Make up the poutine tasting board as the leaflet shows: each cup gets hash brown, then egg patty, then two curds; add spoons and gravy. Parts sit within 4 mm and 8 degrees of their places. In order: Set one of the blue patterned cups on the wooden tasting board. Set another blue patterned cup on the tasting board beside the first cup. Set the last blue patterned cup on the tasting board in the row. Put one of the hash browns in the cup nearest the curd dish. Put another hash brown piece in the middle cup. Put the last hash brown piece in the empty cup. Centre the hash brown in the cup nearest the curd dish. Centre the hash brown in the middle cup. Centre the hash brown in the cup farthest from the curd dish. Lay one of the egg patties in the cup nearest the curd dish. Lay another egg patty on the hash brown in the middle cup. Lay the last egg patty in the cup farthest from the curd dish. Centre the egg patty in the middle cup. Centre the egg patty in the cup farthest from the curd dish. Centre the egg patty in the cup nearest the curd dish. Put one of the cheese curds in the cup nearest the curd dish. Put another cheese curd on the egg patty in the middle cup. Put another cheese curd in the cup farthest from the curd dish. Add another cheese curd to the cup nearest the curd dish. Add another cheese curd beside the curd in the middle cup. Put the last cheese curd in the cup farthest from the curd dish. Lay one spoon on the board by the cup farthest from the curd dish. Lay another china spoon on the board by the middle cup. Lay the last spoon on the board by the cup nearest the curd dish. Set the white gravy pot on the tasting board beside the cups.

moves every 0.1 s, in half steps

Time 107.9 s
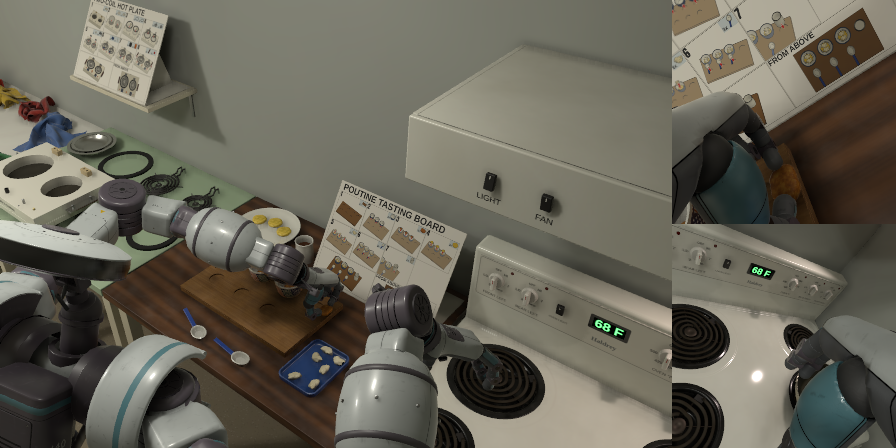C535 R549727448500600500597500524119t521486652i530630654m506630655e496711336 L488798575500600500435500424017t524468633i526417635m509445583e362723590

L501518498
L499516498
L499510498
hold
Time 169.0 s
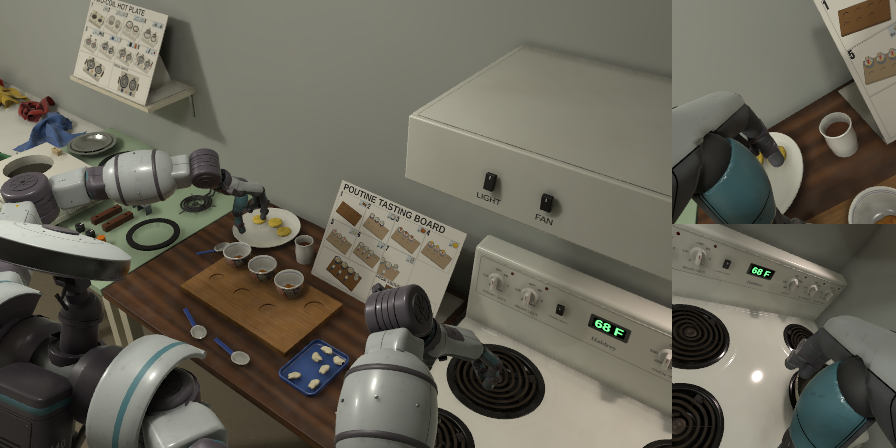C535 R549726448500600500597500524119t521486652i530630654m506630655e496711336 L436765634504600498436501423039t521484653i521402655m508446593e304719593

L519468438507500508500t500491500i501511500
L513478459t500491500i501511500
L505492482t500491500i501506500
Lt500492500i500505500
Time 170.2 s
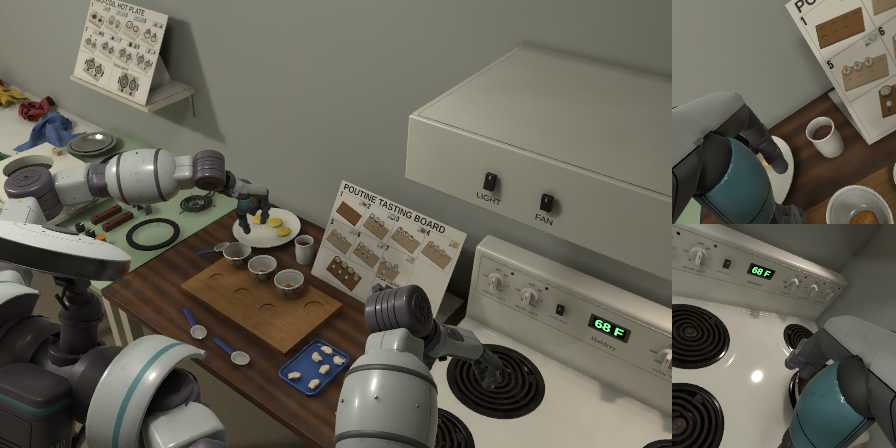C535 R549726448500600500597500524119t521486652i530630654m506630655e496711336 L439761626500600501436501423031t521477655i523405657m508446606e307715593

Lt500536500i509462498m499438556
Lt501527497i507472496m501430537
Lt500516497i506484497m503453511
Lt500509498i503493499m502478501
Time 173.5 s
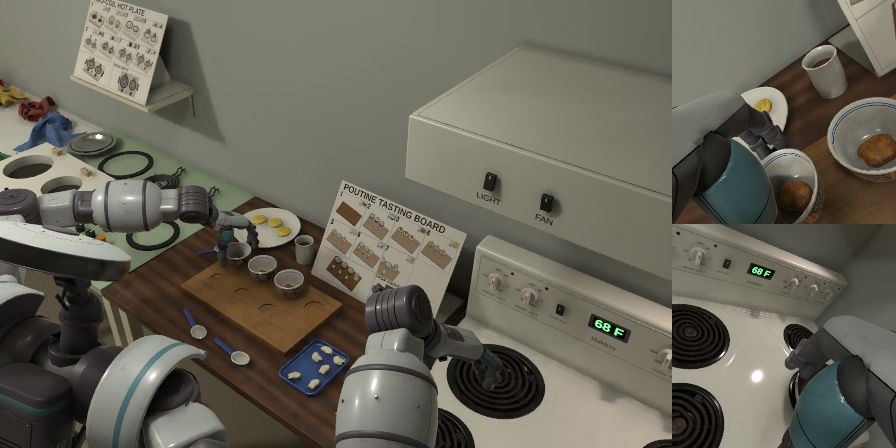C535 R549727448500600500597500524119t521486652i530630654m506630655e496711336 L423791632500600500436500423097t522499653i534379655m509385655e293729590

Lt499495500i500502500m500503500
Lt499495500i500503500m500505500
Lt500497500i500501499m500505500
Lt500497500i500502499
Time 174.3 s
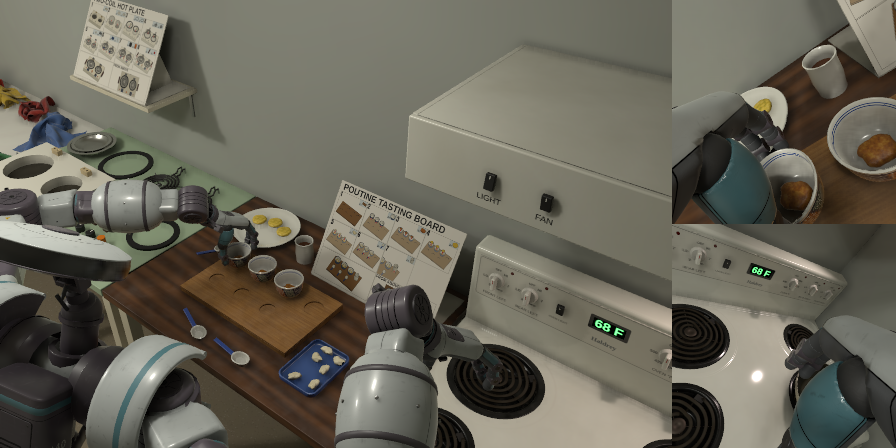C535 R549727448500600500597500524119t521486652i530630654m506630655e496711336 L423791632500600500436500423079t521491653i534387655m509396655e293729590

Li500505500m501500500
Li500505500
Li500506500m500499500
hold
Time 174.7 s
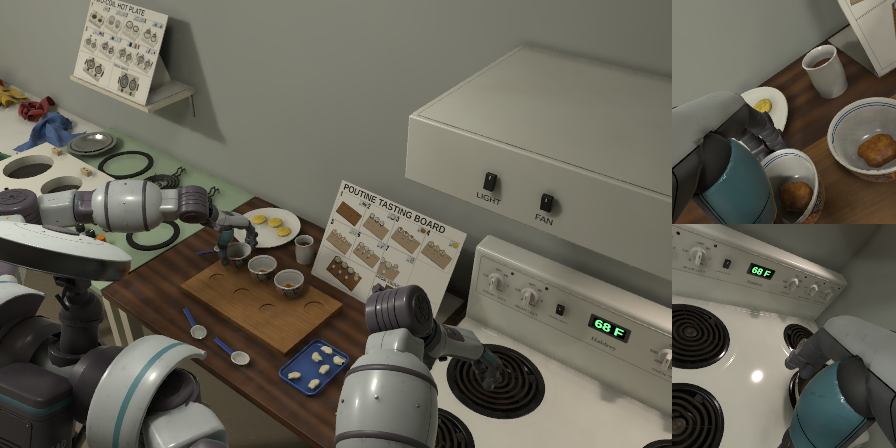C535 R549727448500600500597500524119t521486652i530630654m506630655e496711336 L423791632500600500436500423077t521493653i533394654m509396655e293729590

Li500505500
Li500505500
Li500505500
Lt500497500i500501500m500502500
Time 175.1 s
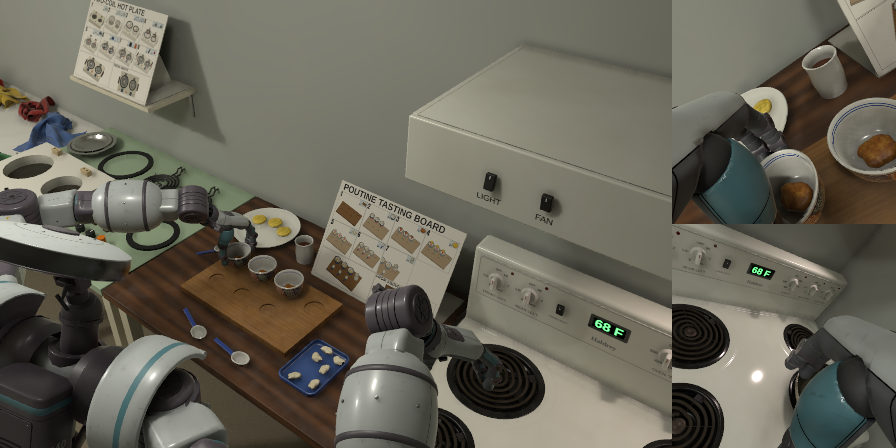C535 R549727448500600500597500524119t521486652i530630654m506630655e496711336 L423791632500600500436500423076t521493653i534398654m509396655e293729590

Lt500492500i500502500m500504499
Lt500488500i500505500m500506499
hold
Lt501488500i499508500m500507499
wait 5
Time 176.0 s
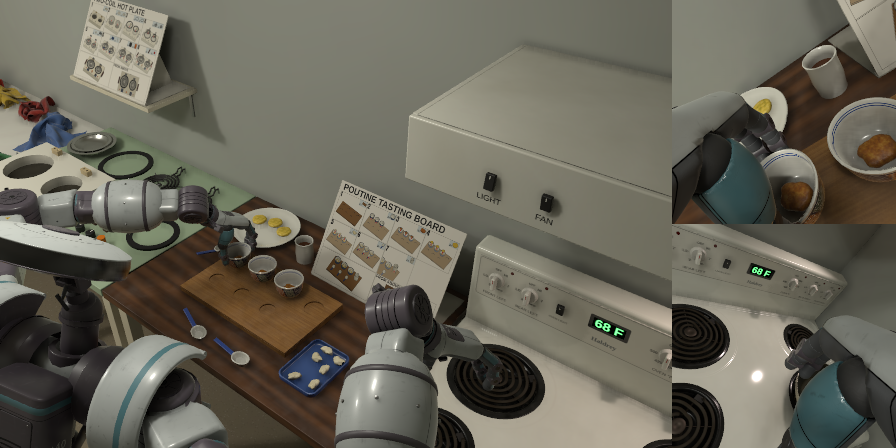C535 R549727448500600500597500524119t521486652i530630654m506630655e496711336 L423791632500600500436500423072t521491653i534398655m509399654e293729590

L500498500500498500500
L500496500500492500500
L500496500500480500500
L500498500500468500500
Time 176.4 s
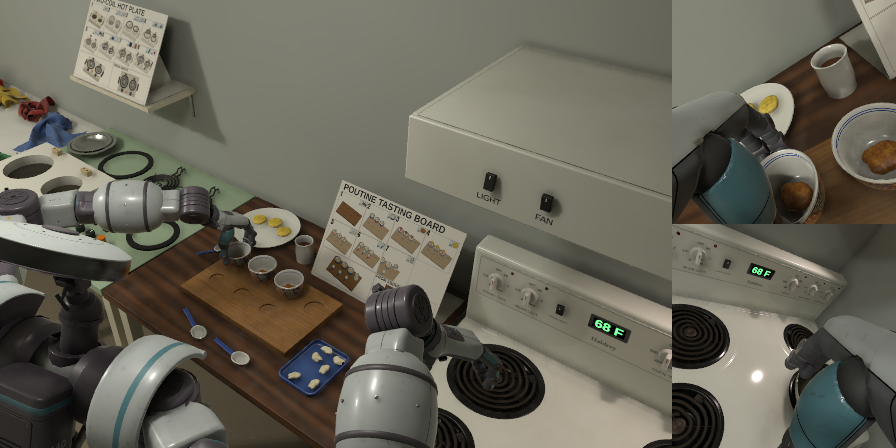C535 R549726448500600500597500524119t521486652i530630654m506630655e496711336 L423791632500600500444500417072t521491654i534398655m509399654e293729590

L500500500500462500500
L500500500501460502500e529496508
L500498500501462502500
L502498499501466502500
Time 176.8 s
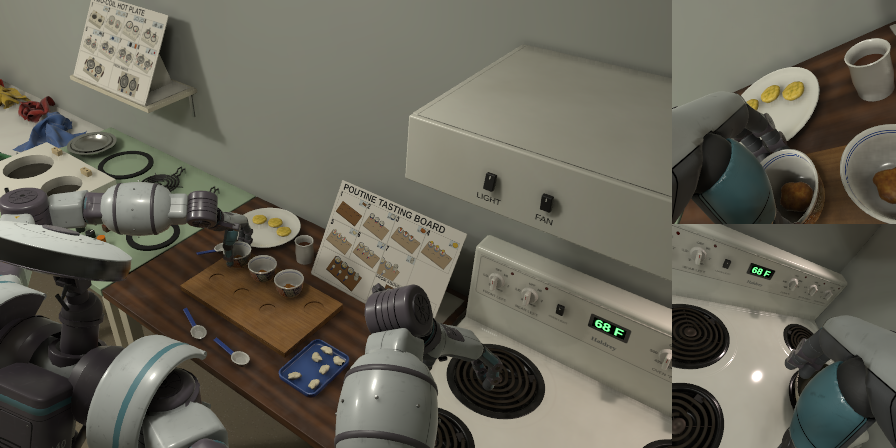C535 R549727448500600500597500524119t521486652i530630654m506630655e496711336 L423791632501600500469500405072t521491654i534398655m509399654e299729591

L500502500501478502500
L500502500501488502500
hold
hold
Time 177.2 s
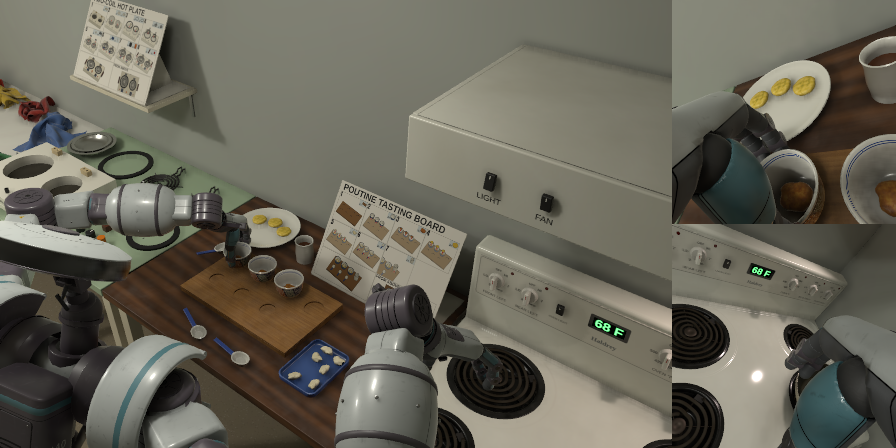C535 R549726448500600500597500524119t521486652i530630654m506630655e496711336 L423791632500600500478500403072t521491654i534398655m509399654e302730592

Lm500505499
Lt500495500i500503500m500502500
Lt500501500i500499500m500500501
Lm500499500
Li500499500
Lt500501500i500499500m500499499
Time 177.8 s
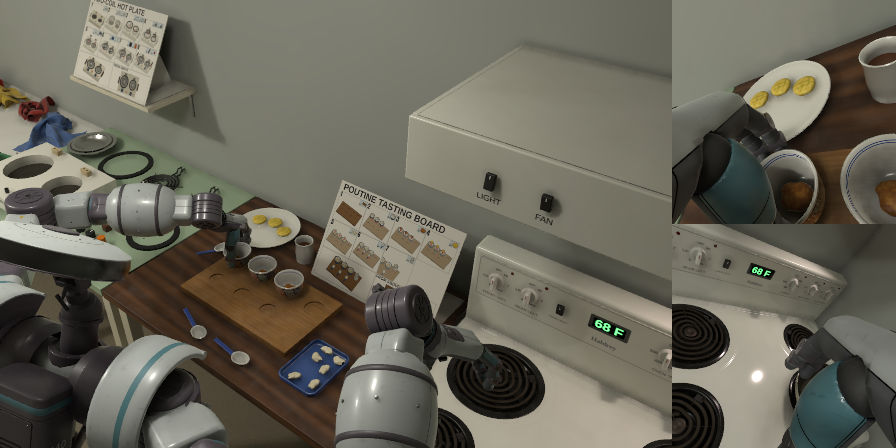C535 R549727448500600500597500524119t521486652i530630654m506630655e496711336 L423791632500600500477500403076t521493653i534396655m509397654e302729592

Lt500501500i500498500m500498500
Lt500505500i500494500m500494500
Lt500508500i500490500m500489500
Lt500506500
Lt500502500
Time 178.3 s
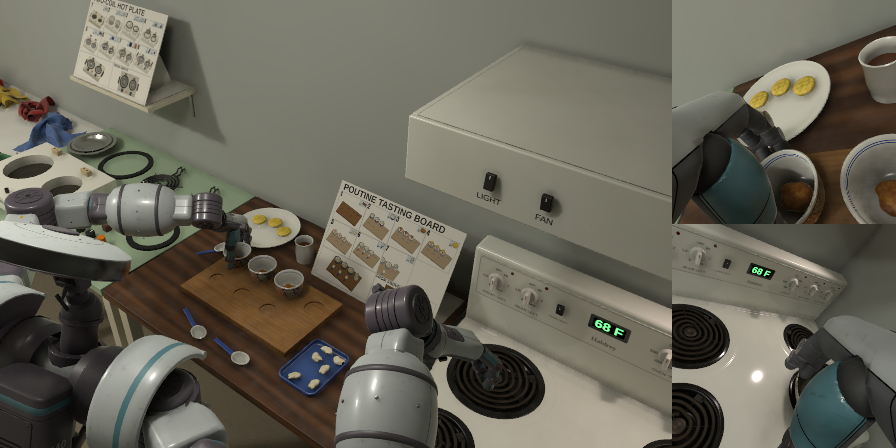C535 R549727448500600500597500524119t521486652i530630654m506630655e496711336 L423791632500600500477500403092t521500653i534387655m509387654e302729592

Lt500499500
Lt500498500
L500498500
L500496500
L500484500
L500468500
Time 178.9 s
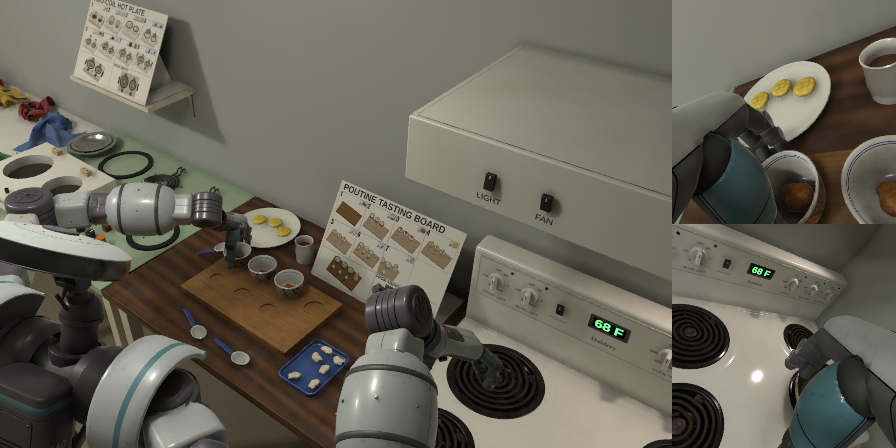C535 R549727448500600500597500524119t521486652i530630654m506630655e496711336 L423790632500600500477500403091t521498653i534386655m509386654e302729592

L502444499500502500500e498470501
L508426498499506498500e502460501
L525416493499520498500e502458501
L546418485500538500500
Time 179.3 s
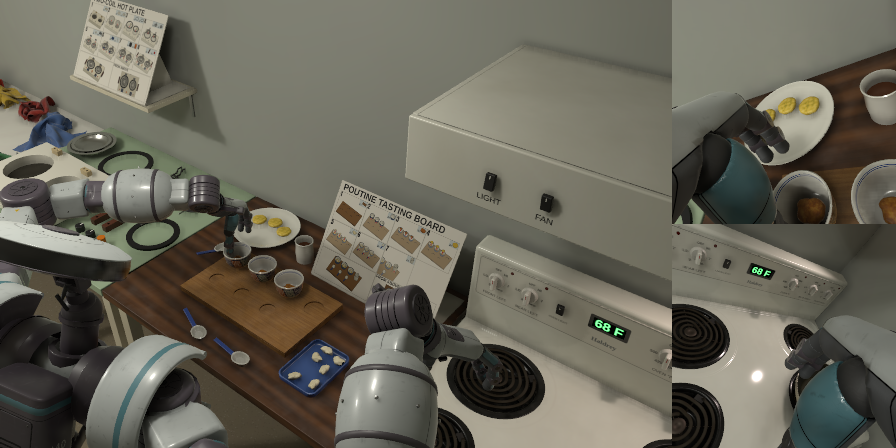C535 R549727448500600500597500524119t521486652i530630654m506630655e496711336 L425776631501600500471500404091t521498653i534386655m509386654e302722592

L557428481500546500500
L559442481500548500500
L547460484500540500500
L534472488499528498500
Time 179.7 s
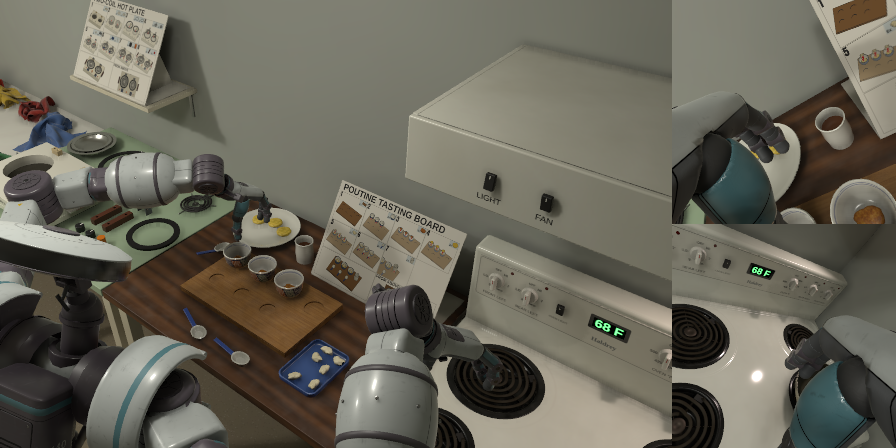C535 R549727448500600500597500524119t521486652i530630654m506630655e496711336 L437763627499600500441500419091t521498653i534386655m509386654e307717593

L517486493499516498500
hold
hold
hold
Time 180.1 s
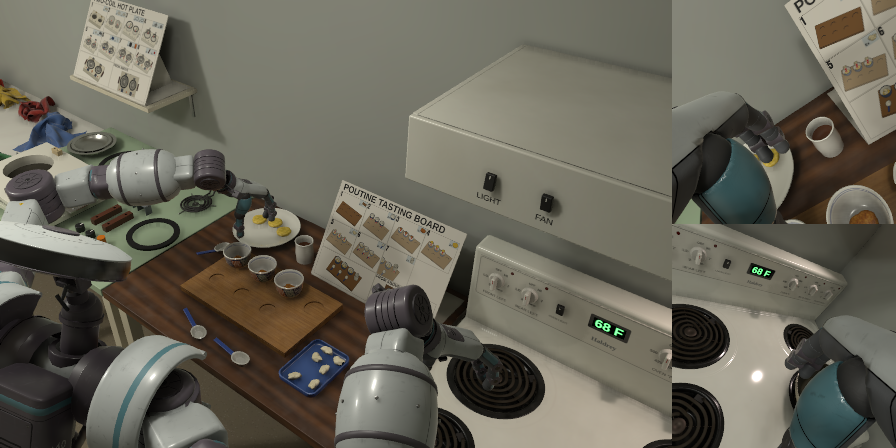C535 R549726448500600500597500524119t521486652i530630654m506630655e496711336 L439761626500600500436500424091t521498653i534386655m509386654e307717593

hold
Lt500501500i499499500m500502500
Lt500504500i496494500m499517496
Lt500510500i492489500m498543478
Lt500513499i492487499m499552455
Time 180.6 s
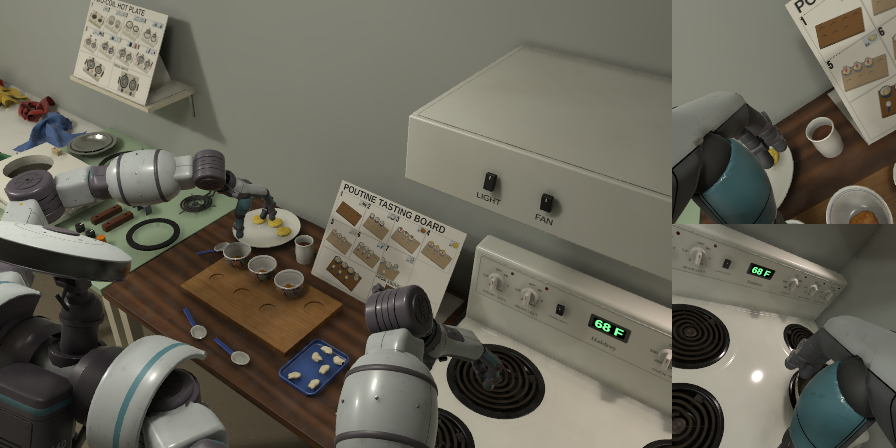C535 R549727448500600500597500524119t521486652i530630654m506630655e496711336 L439761626500600500436500423089t521502654i530380655m508405649e307717593

Lt500511498i492491498m500540451
Li495496498m502518462
hold
Lm501502491
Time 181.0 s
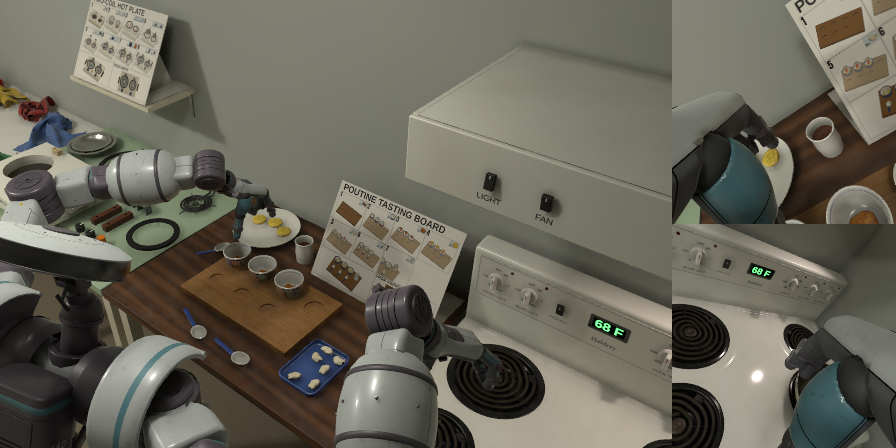C535 R549727448500600500597500524119t521486652i530630654m506630655e496711336 L439761626500600500436500423084t521513652i522371653m508445599e307717593

hold
hold
L503492516t500492502i499509502e506488500
L504482536500502500500t500488502i499513502
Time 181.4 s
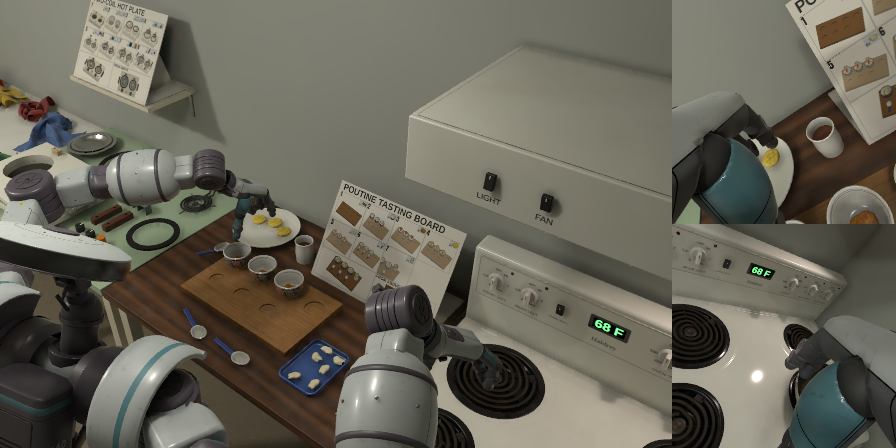C535 R549726448500600500597500524119t521486652i530630654m506630655e496711336 L439760628500600500436500423083t521512652i522372653m509446593e308717593

L508470562500504500500t501486501i500515501
L509464583t500488500i500512500
L513452600500504500500t500490500i500510500e538482503
L511448609500504500500t500490500i500510498e547478503
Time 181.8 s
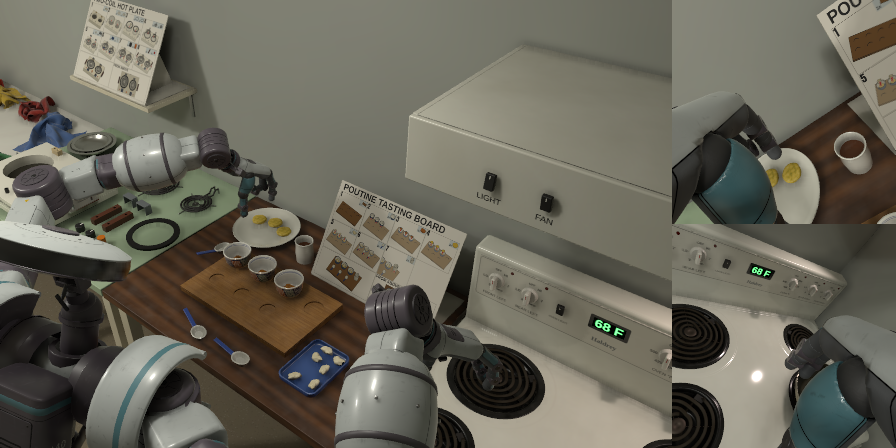C535 R549726448500600500597500524119t521486652i530630654m506630655e496711336 L441752644500600499433499425058t521496653i521390654m509446593e314714594

L512444611502504499500t500491498i500511492e552478501
L512446611502504499500t501490492i502511487e563480501
L512446613502506499500t502489485i503510483e577480499
L513448611t502490482i501503492e593478496
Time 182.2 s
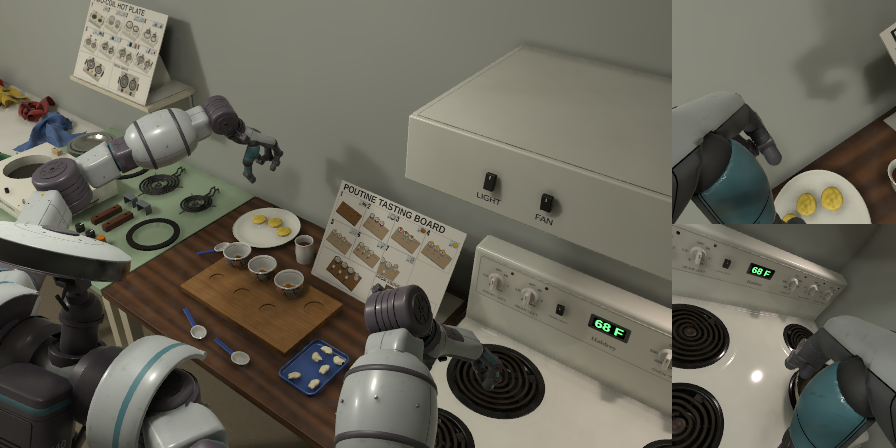C535 R549726448500600500597500524119t521486652i530630654m506630655e496711337 L443741668500600498430499428036t523482646i523405641m509446593e328709594

L513448602504504499500t501495490i501502494e595476491
L512456590t501496495i501502498e600476486
L507470567502502501500t500499497i500501497e588478481
L504476543t501500498i500500499
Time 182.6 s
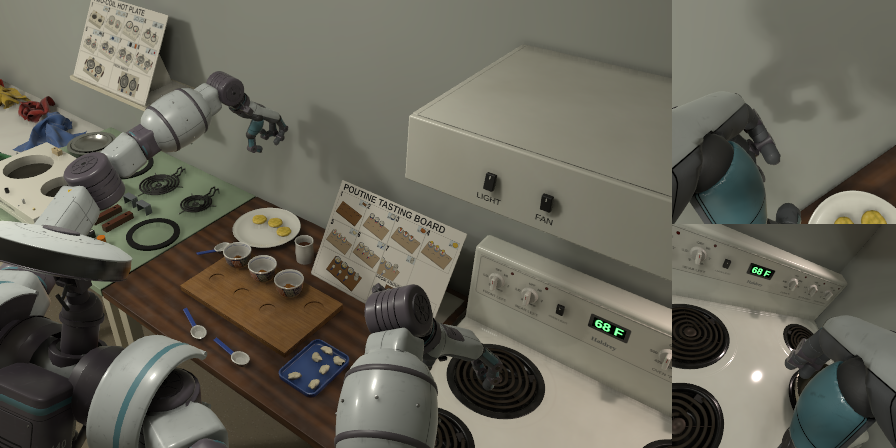C535 R549726448500600500597500524119t521486652i530630654m506630655e496711337 L446731687500600498428499430028t524476635i525408635m509446593e350704591

L502490520
Lt500501500
L499500502
L499502502502500499500
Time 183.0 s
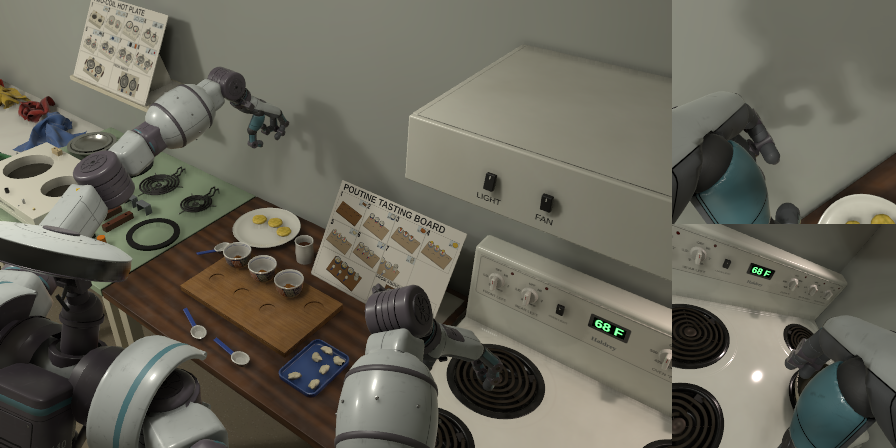C535 R549726448500600500597500524119t521486652i530630654m506630655e496711337 L446730690500600499428499430029t524476634i524408635m509446593e355703590

hold
L500504500
L499518498
L499540498
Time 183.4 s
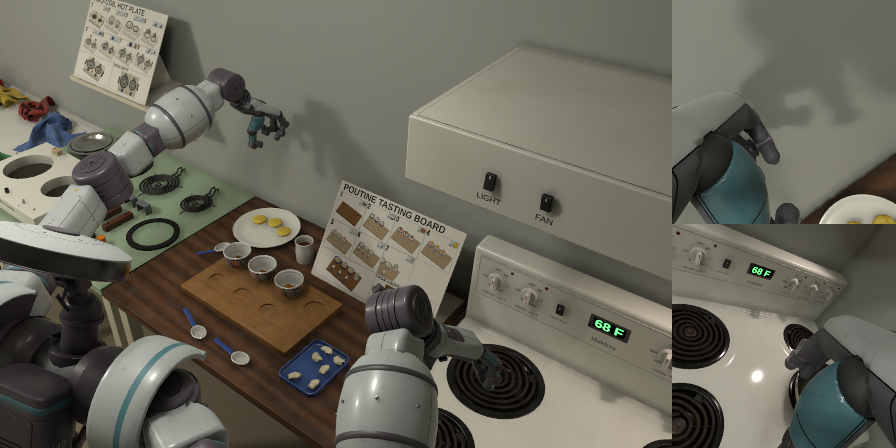C535 R549727448500600500597500524119t521486652i530630654m506630655e496711337 L446731690500600500428500430029t524477634i524408635m509446593e353704591

L500572500
L501598502
L499620502e470560511
L500626500e473560508
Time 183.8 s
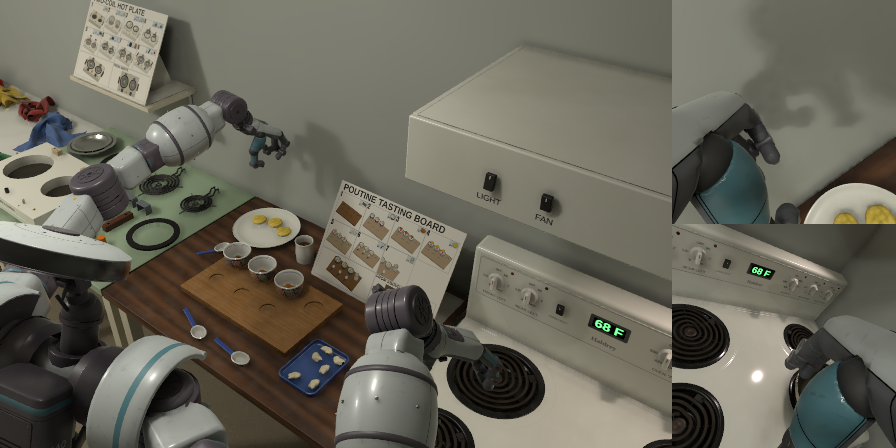C535 R549727448500600500597500524119t521486652i530630654m506630655e496711336 L446751690500600500428500430029t524477634i524408635m509446593e348714593

L501628498e478564504
L499628498e484566503
L499620498e492562500
L502604499e497552497
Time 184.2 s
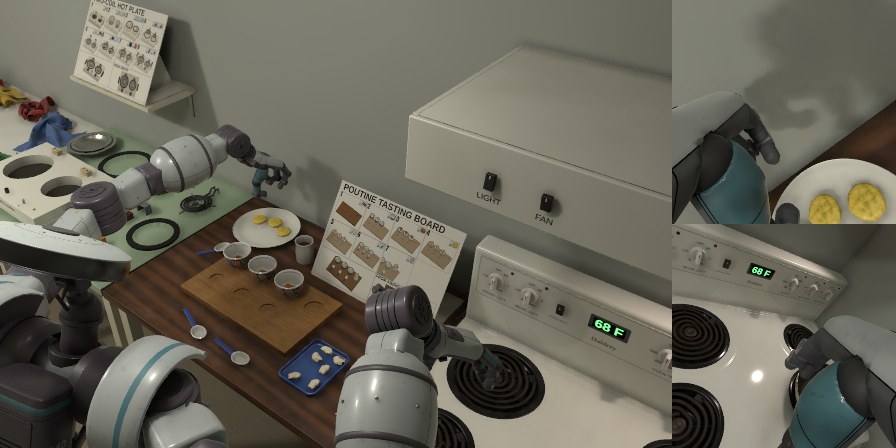C535 R549726448500600500597500524119t521486652i530630654m506630655e496711336 L446778690500600499428499430029t524477634i524408635m509446593e345728594

L500576500
L499552498
L499522498
hold
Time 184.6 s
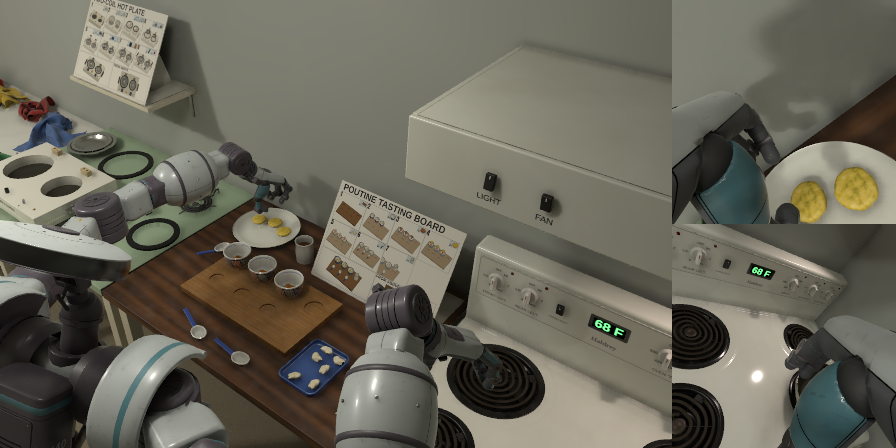C535 R549727448500600500597500524119t521486652i530630654m506630655e496711336 L446790690500600499428500430029t524477634i524408635m509446593e345734593

hold
hold
L501514502500502500500
L501530502500506500500
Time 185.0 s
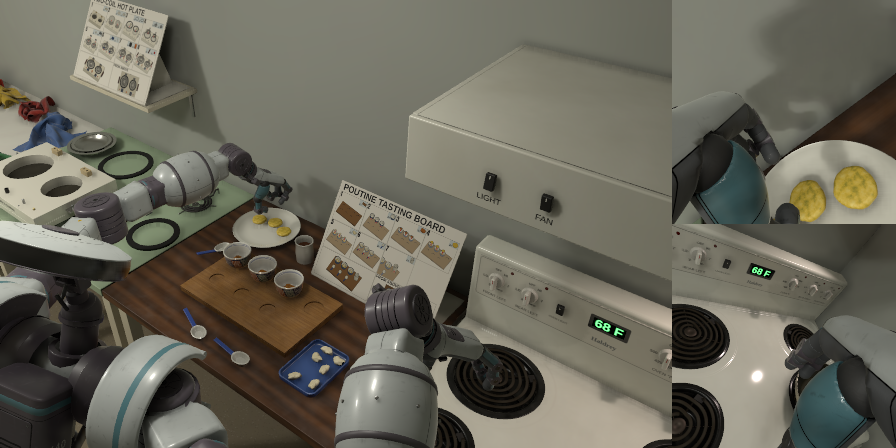C535 R549726448500600500597500524119t521486652i530630654m506630655e496711336 L446790690500600500428500430029t524477634i524408635m509446593e345735593

L501546502500508500500
L501552502502508499500
L501548502502506499500
L499534502500504500500
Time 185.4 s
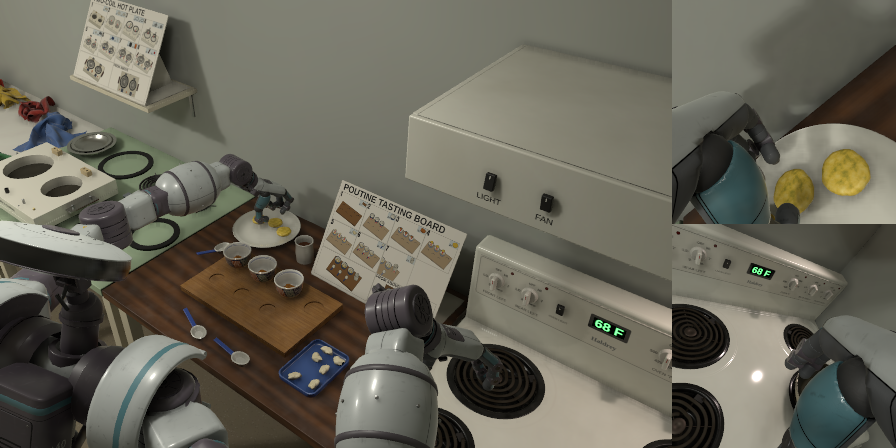C535 R549727448500600500597500524119t521486652i530630654m506630655e496711336 L446800690500600500424500434029t524477634i524408635m509446593e348740592

L498522501
L499518498
hold
L500504500
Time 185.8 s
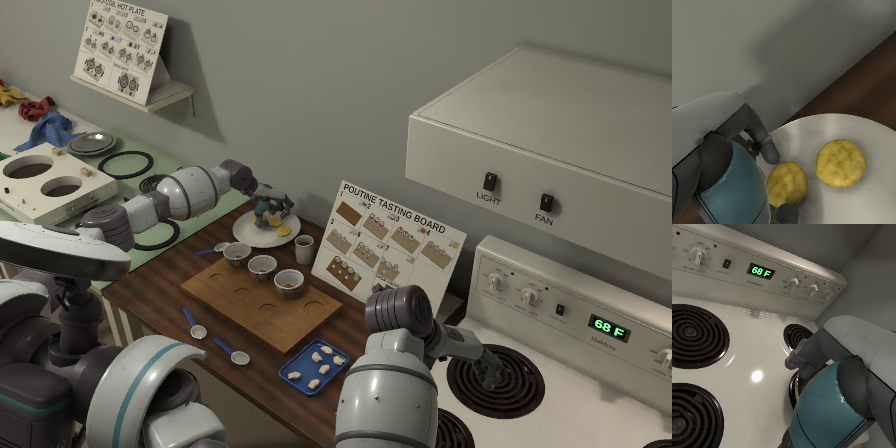C535 R549727448500600500597500524119t521486652i530630654m506630655e496711336 L446805690500600500424500435029t524477634i524408635m509446593e348743591

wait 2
Lt500498500i500502500
Lt500495500i501505500
hold
Lt500496500i501505500
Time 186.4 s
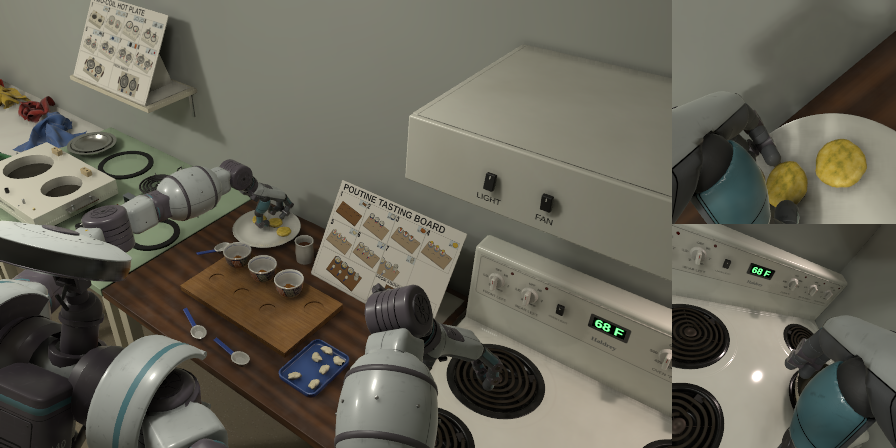C535 R549727448500600500597500524119t521486652i530630654m506630655e496711336 L446805690500600500424500435024t524473634i525411635m509446593e349742591

Li500502500
Lt500499499i500502499m500500499
Li500503499m500500496
Lt500497499i500504499
Lm500500496
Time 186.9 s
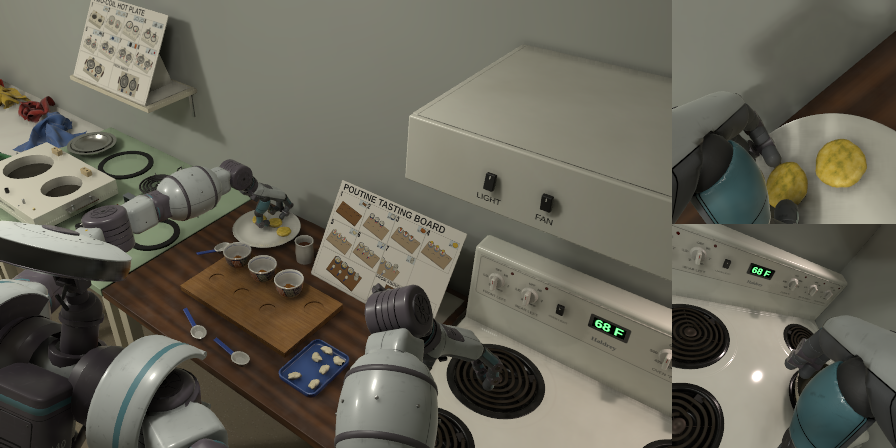C535 R549727448500600500597500524119t521486652i530630654m506630655e496711336 L446805690500600500424500435023t524473634i525412635m509446590e349742591

Lm500500496
hold
Lm500500496
L500500500
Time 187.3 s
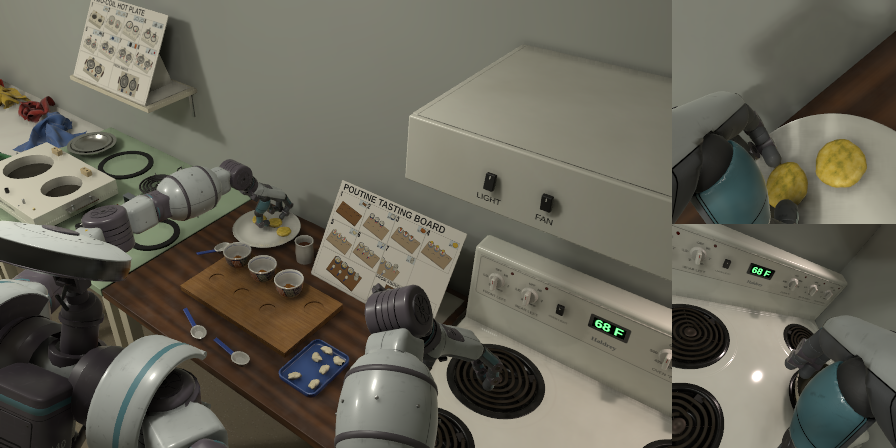C535 R549727448500600500597500524119t521486652i530630654m506630655e496711336 L446805690500600500424500435023t524473634i525412635m509446586e349742591

hold
L500498500
L500496500
hold
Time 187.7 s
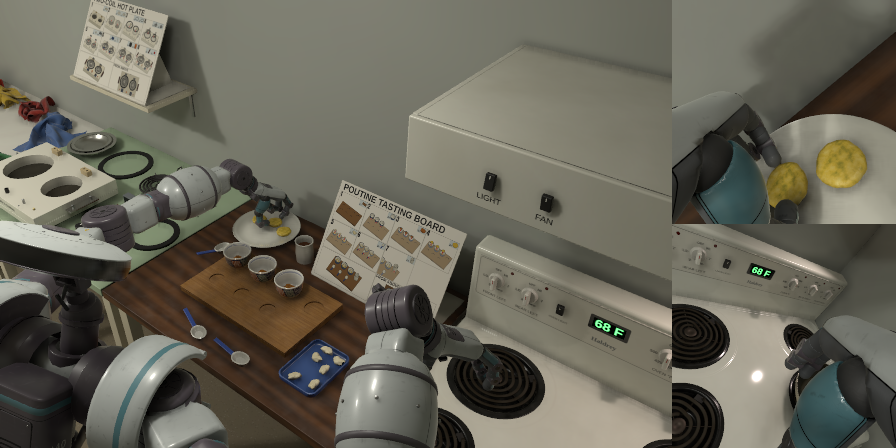C535 R549727448500600500597500524119t521486652i530630654m506630655e496711336 L446804690500600500424500435023t524473634i525412636m509446584e348742592

L500494500
L500490500
L500486500
L502480499e497484503
